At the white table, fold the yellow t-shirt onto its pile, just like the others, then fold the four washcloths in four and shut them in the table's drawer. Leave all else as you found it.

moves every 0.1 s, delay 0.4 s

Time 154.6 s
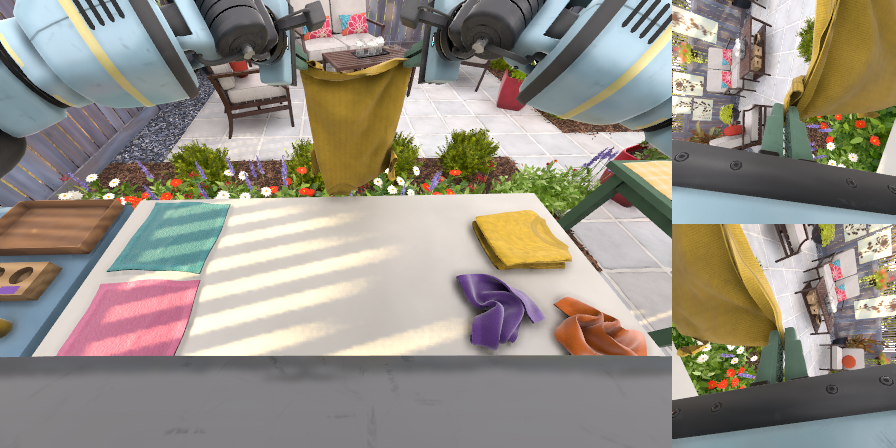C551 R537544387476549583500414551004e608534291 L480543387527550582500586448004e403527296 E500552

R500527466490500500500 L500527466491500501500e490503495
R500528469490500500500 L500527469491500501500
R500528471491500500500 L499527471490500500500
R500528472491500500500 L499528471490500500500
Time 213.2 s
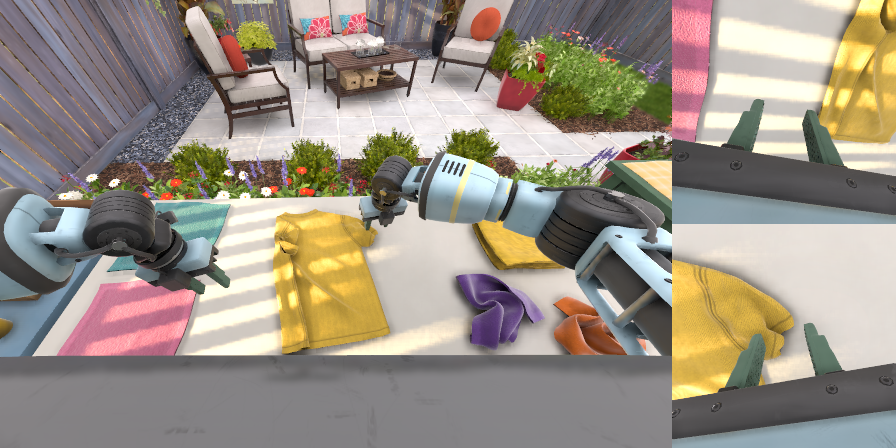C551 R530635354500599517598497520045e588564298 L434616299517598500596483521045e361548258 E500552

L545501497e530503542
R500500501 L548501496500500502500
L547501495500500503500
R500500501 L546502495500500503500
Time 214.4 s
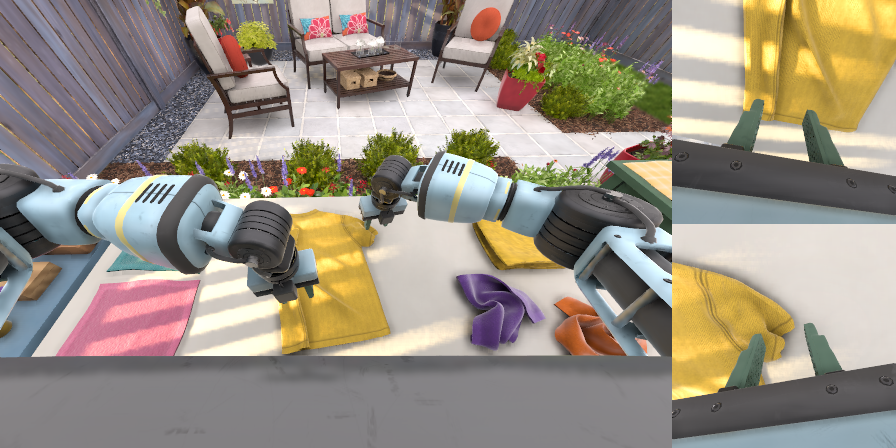C551 R529635355500599517598497520045e588564298 L483618294508600500598493521045e403553297 E500552

L536506493500501503500e543503506
R500501502500501500500 L535507493e542502504
R500501502 L534508494500500502500
R499502502 L532512493
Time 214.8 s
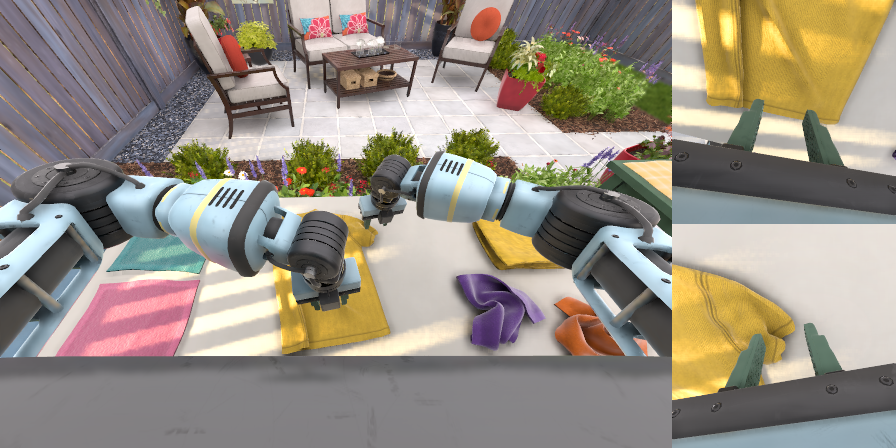C551 R529636356500599517598497521045e587564298 L500620292504600500598497521045e422556302 E500552

R499501503 L531516493
R499504502 L530525492
R499506502 L528531492501500500500
R499505503 L522528492
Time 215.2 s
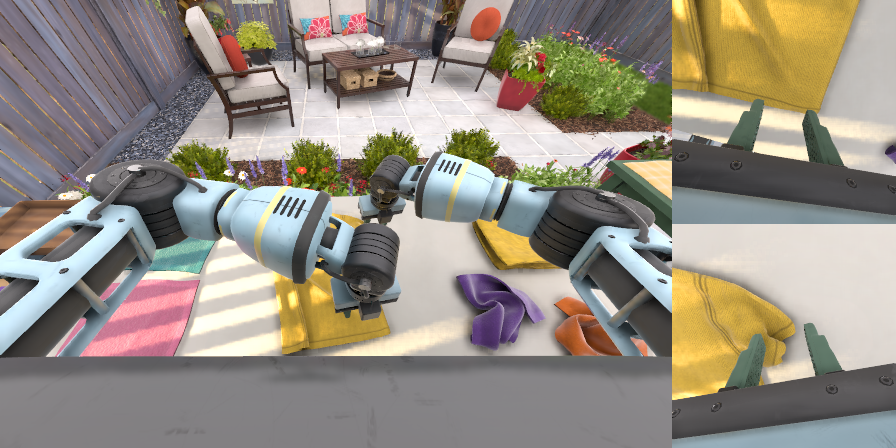C551 R529636357500599517598497520045e586564299 L515624289500600499598500520045e440558303 E500552

R499503502 L515520495
L508511498
hold
hold
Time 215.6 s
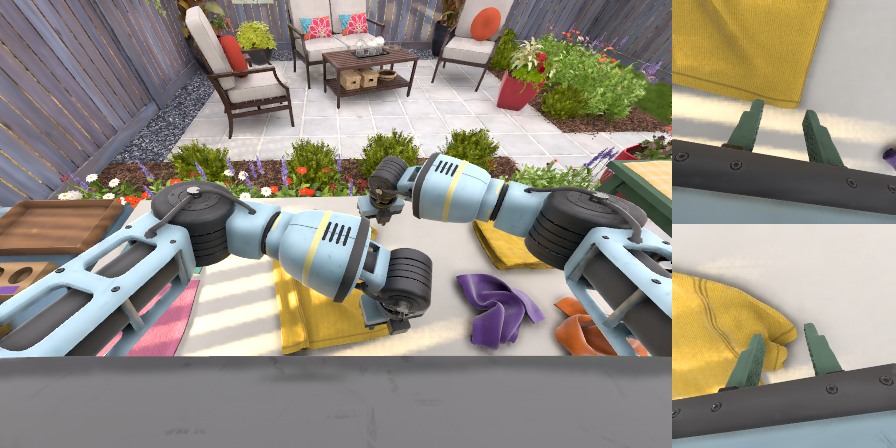C551 R529638358500599517598497520045e584565299 L526636286499600500598501520045e453566300 E500552

hold
hold
R501503500 L500503501
R503507499 L499507501
R504510499 L499511502
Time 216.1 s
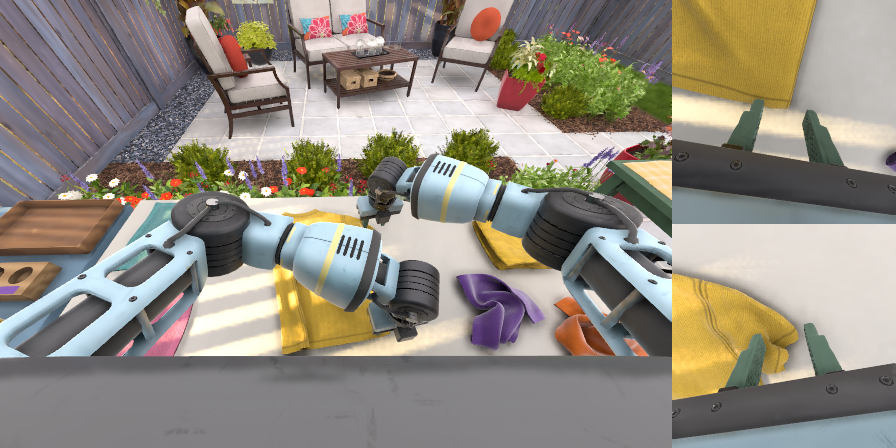C551 R529638358500599517598497520045e584566299 L528639285500600500598500520045e455567299 E500552

R504510499 L500512502
R502510499 L500510501
R501509499 L500507501
R500507499 L500506501
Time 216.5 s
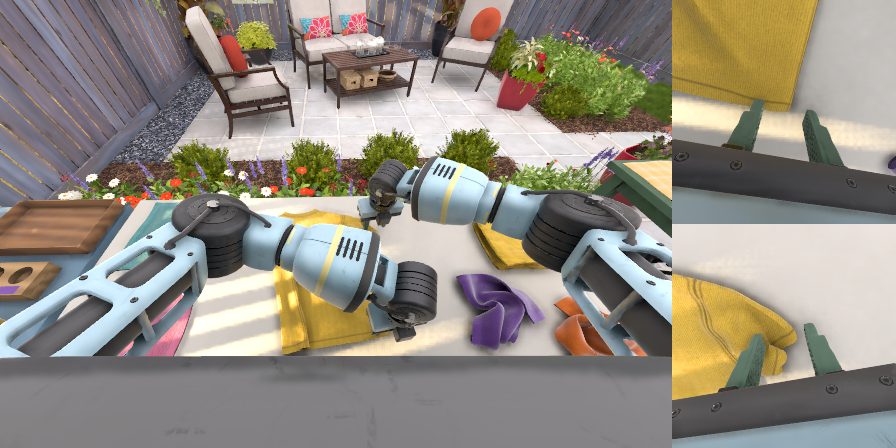C551 R530641358500599517598496520045e584567298 L528641286500600500598500520045e455569298 E500552

R500506500 L500505500
R500504500
R500504500 L500503499
hold
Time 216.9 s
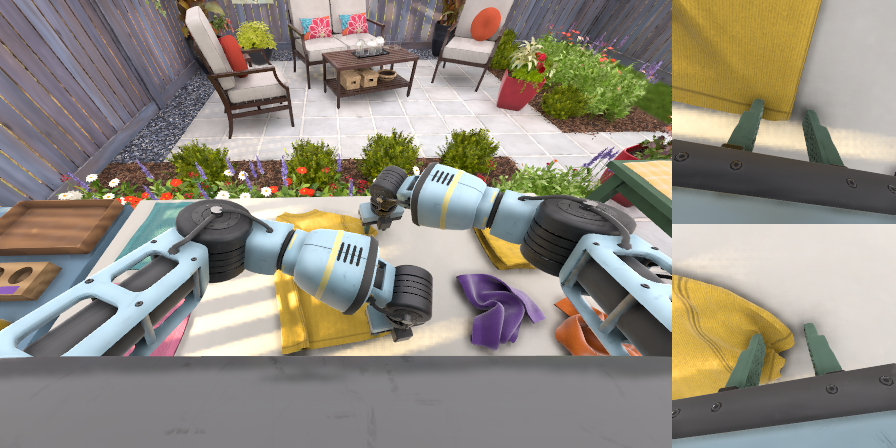C551 R530645357500599517598497520045e584569298 L528645286500600500598500520045e455571297 E500552

hold
R499503500500500500495 L498503499499500500496
R497503499 L497503499
R497503499500500499496 L497502499500500499496
R496503499 L496502499
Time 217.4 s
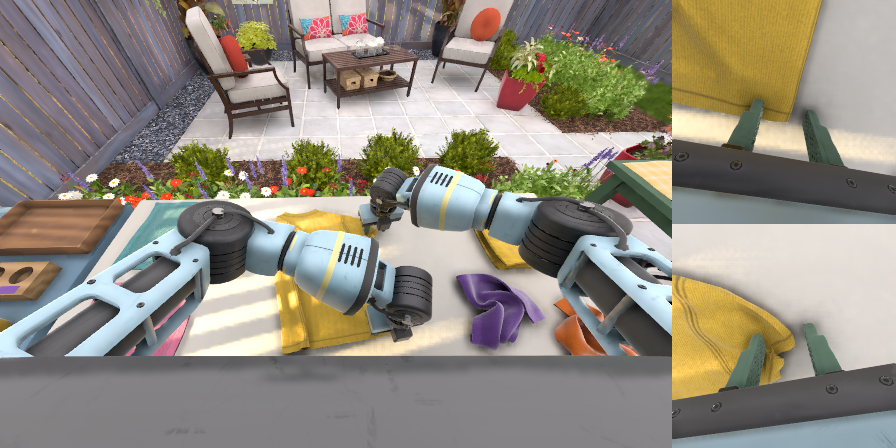C551 R530645358500599517598497520044e584569298 L528645286499600500598500520045e455571298 E500552

R497503499500500500496 L496503500500500499496
R497503499 L496503500500500500500
R497503499500500500496 L497503500500500500496
R497503499 L496503500
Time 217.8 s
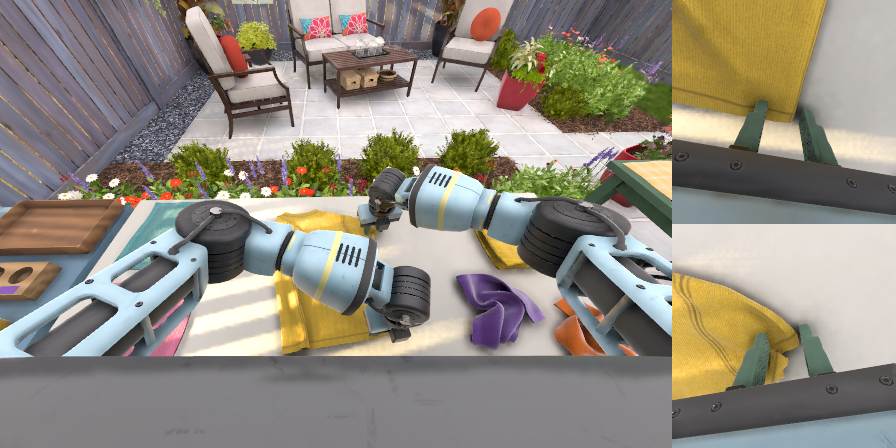C551 R529645357500599517598497520035e583569298 L527645286500600500598500520037e454571298 E500552

R497503499500500499496 L497503500500500500496
R497503499 L497503500
R498503499500500500496 L497503500500500500496
R497503499 L496503499
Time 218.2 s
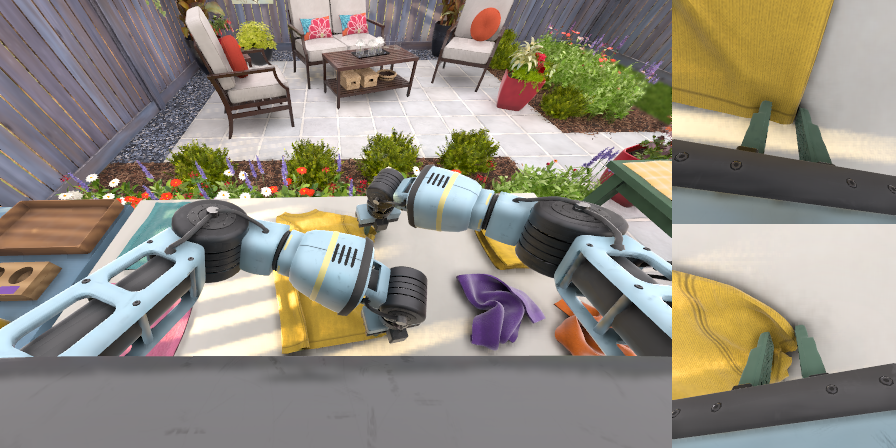C551 R528645357499598517598497520026e583569298 L526645286500600500598500520028e453571298 E500552

R496503499500500500496 L495503499500500500496
R495503499 L494503499
R497503499 L496503500500500500497
hold
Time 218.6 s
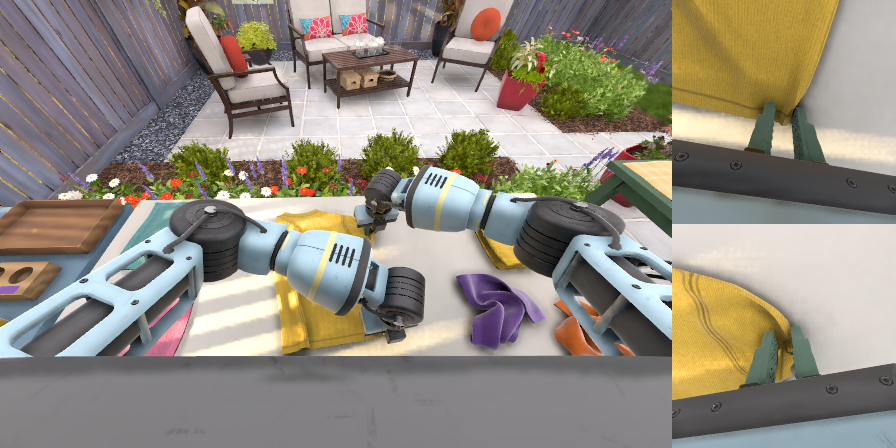C551 R527645357500598518598497519018e582569298 L525645285500600500598500520020e452571298 E500552

hold
R499503499499500500496 L499503500500500500497
hold
R500503500500500500497 L500503500500500500497
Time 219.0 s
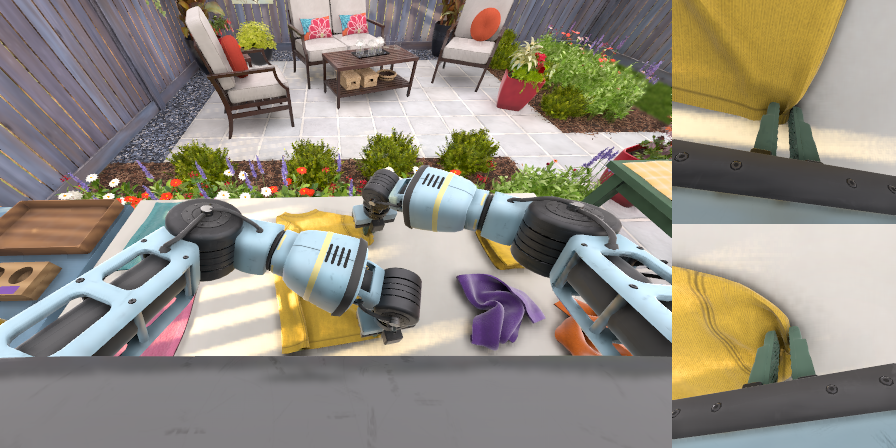C551 R526645357500598518598497519014e581569299 L523645285500600500598500520013e451571299 E500552

hold
R500503499500500500497 L500502500500500500497
hold
hold
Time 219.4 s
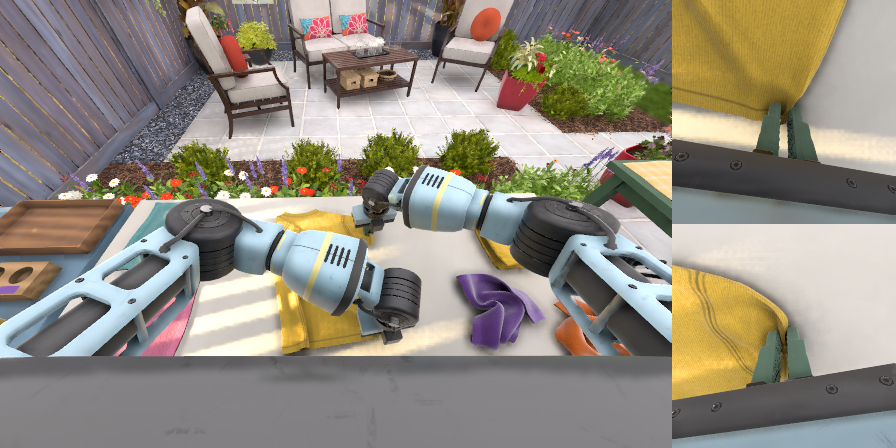C551 R525645357500598518598497519005e581569299 L523645285499600500598501520006e451571299 E500552

hold
R501503500
R501503500499500500505 L500503501500500500505
hold
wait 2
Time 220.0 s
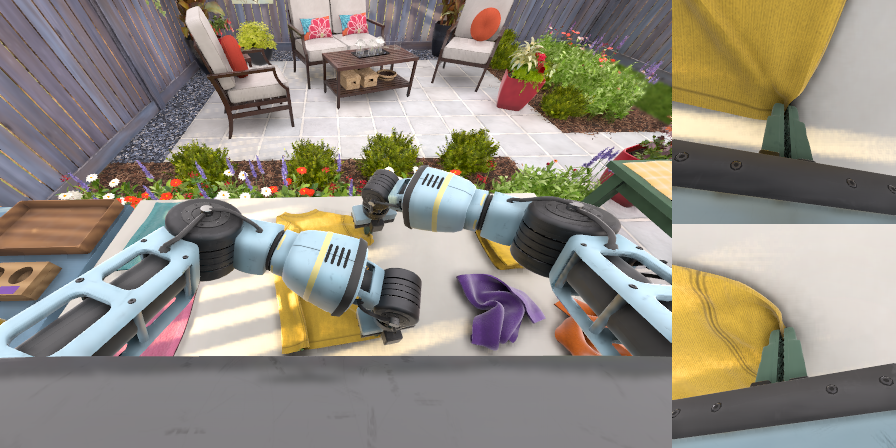C551 R525645357500598518598497519003e581569298 L523645285499600500598501520003e451571299 E500552

hold
R499498500e498495502 L499500500
R497492500 L499497500
R492485500 L499494501
R489481499 L498492500500500499500
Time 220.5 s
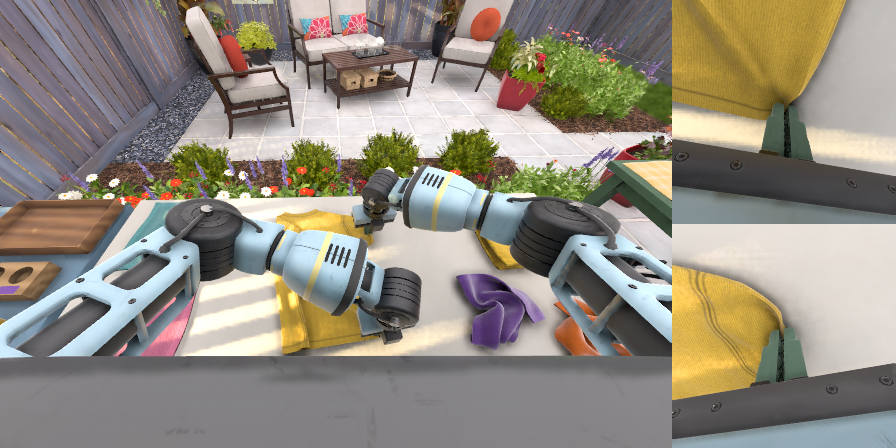C551 R525645357499598517598497519004e581569299 L523645285499600500598501520003e451571299 E500552

R488480499501500499500 L497491499500500498500
R486481500502500498500 L496492499500500497500
R484483500502500498500 L494493499500500496500
R482484499501500498500 L492493498500500495500
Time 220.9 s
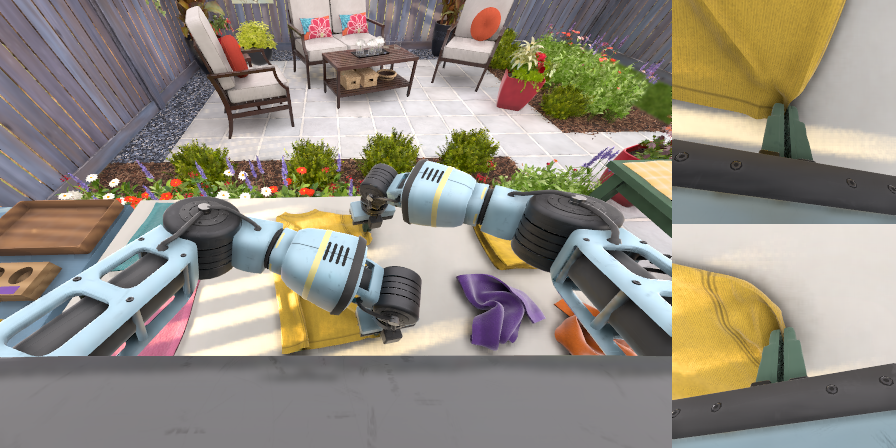C551 R522640356499599517598497519003e580566300 L523643285500600500598500520003e449570299 E500552

R481485498502500498500 L492494498499500495500
R481486498503501498500 L492495498499500495500
R481487498503501498500 L492496498500500494500e481497502
R480487498504500498500 L492496498500500493500
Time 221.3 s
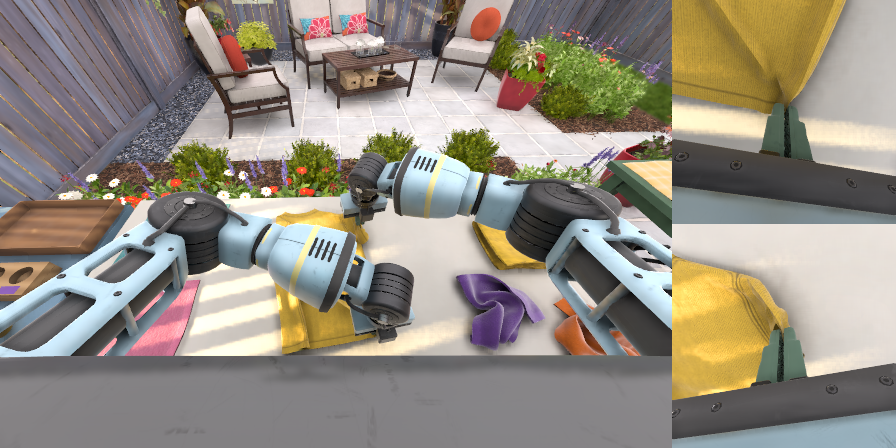C551 R516632356502598520598494519003e575562302 L520639285506600500598494520003e444568300 E500552

R479489498505500498500 L491496498500500493500
R478490497505501498500 L491496498500500493500
R479493497505501498500 L491497498499500493500
R479497497506501498500 L491499499499500494500
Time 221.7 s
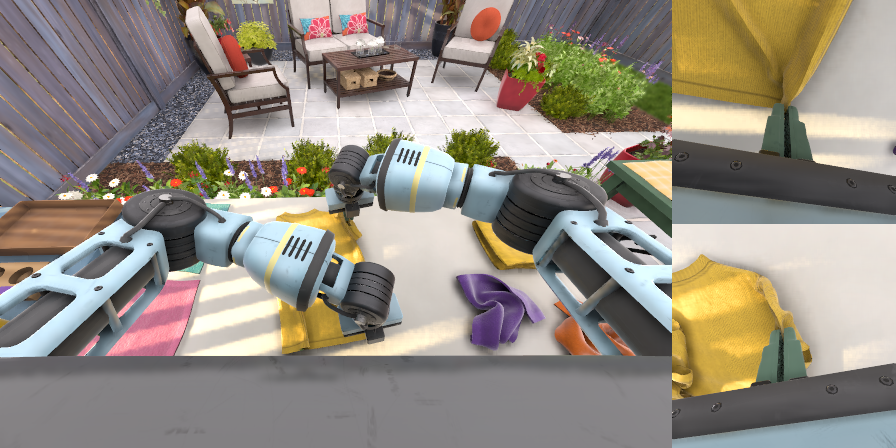C551 R507626356505597525598490518003e569559303 L517637284515599500597485520003e435568301 E500552

R479503497507501498500 L491501498500500494500
R479507497509501498500 L491502498500500494500
R479510496509501498500 L491503498500500494500
R479511497509501498500 L491504498500500494500
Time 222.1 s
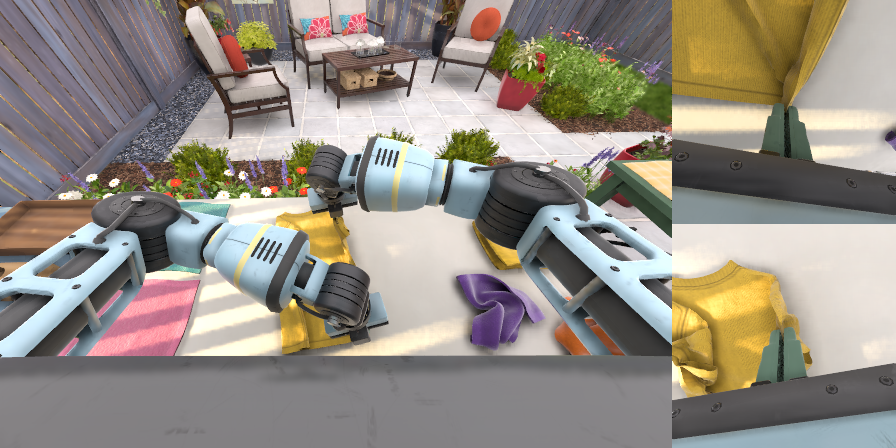C551 R498622354509594532598486516003e561558304 L513636283525597499595476520003e426569300 E500552

R480513497508501498500 L491504498500500494500
R480513497506500498500 L491504498500500494500
R482514497504501498500 L490505498500500494500
R483515496 L490505498500500495500e481502492
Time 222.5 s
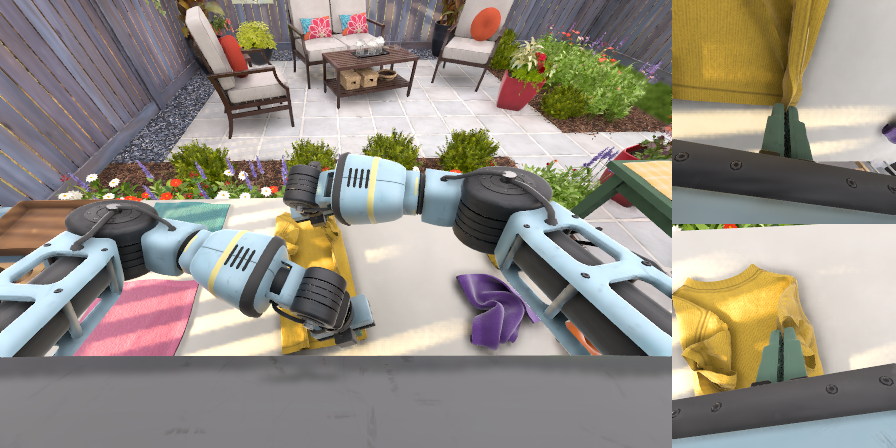C551 R489626353512589544597480512003e552560303 L509637282533594500592467520003e417571297 E500552

R483516496500501499500 L490506498500500495500e483502492
R483515497 L491506498500500495500
R487514498500500499500 L492505498500500496500
R491510499500500499500 L494503499500500498500
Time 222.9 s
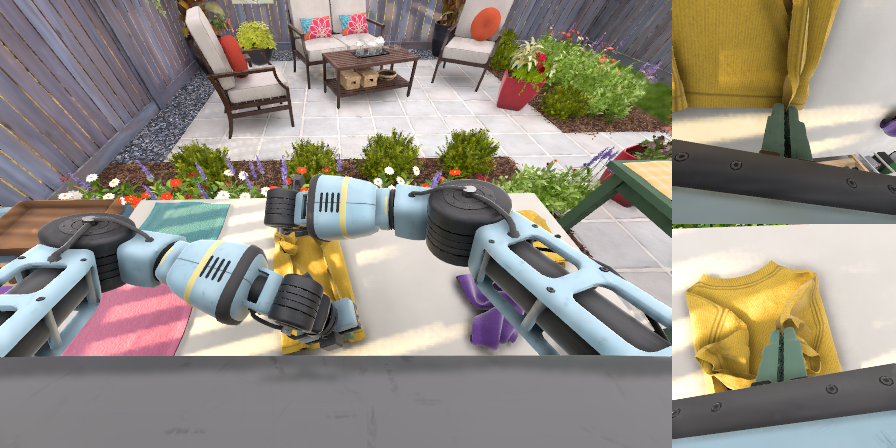C551 R480632352515585550597477510003e542564300 L505639281541591500589459520003e408573293 E500552

R496505499
hold
hold
hold
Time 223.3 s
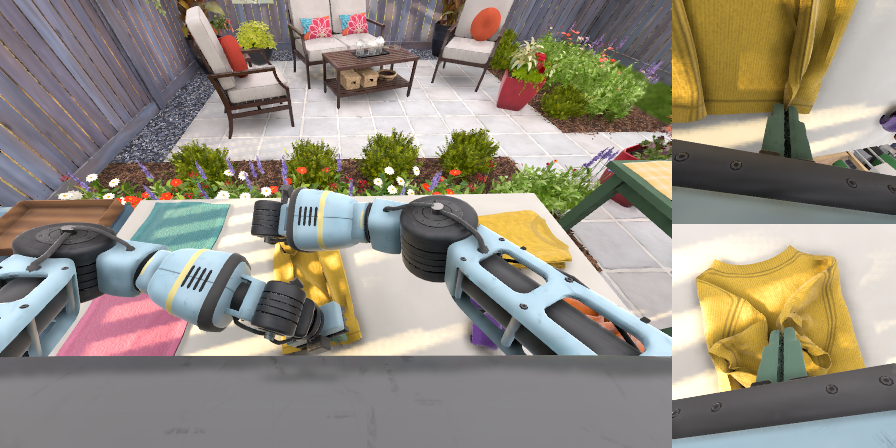C551 R475638351517585549597476509003e533568296 L501641281546589500587454520003e402575290 E500552

hold
hold
hold
hold
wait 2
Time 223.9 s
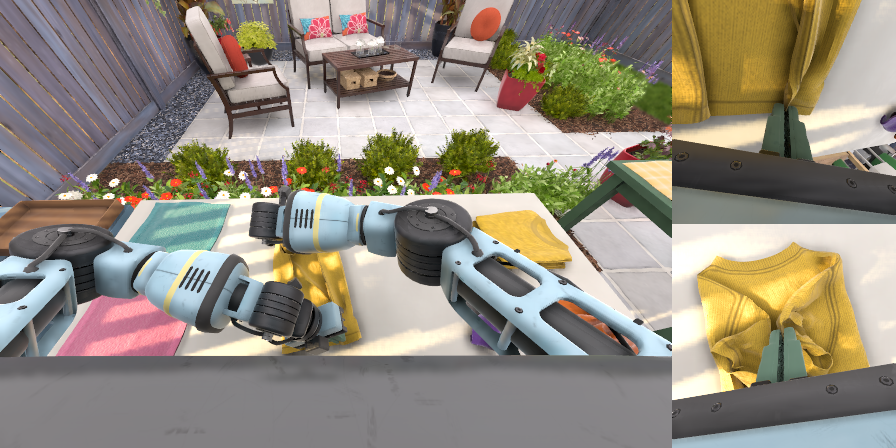C551 R474638350517585549597476509003e533568296 L501641281546589500587455520003e401575290 E500552

R497502500500499502500 L498501499
R494504500500498504510 L496502499500500499510
R493504500500497506505 L495501499500500499505
R493502500500496506512 L495500499500500500510
R494501500500496506500 L496499499
R496500499500497505518 L496499499500500501520
R495500499500497506500 L493499499500500503500
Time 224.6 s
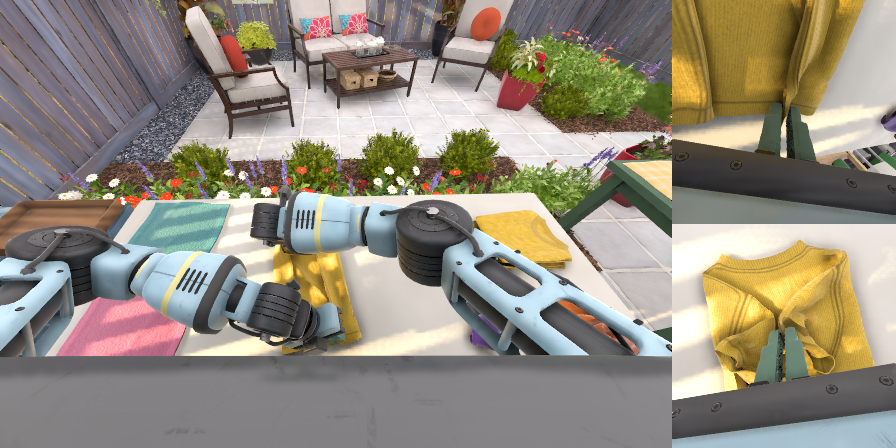C551 R472640350511586549597481512006e534569296 L500642280547588500586454520013e400575289 E500552

R490499498500495508504 L490499498500500505504
R486498497500494510500 L485499497500500508500e500490504
R484497496500493512504 L481499496500500511504e501488506
R490494496500495509500 L482496498500500509500e500489505
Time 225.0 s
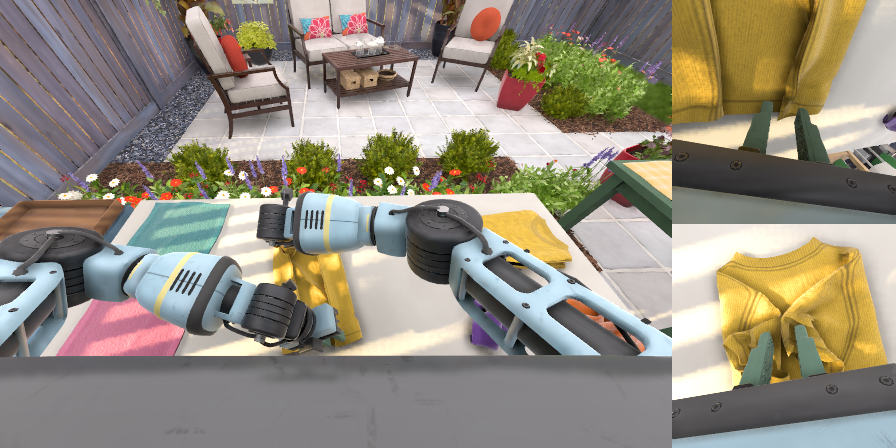C551 R470640350501587550598489517026e538569297 L497641280545589500587456520026e398574289 E500552

R496491496500497505504 L486493499500500506504e497490503
R499485497500498504500 L488487501500500505500
R500481497500498504500 L490484501500500505500
R502483497 L494485501500500504500
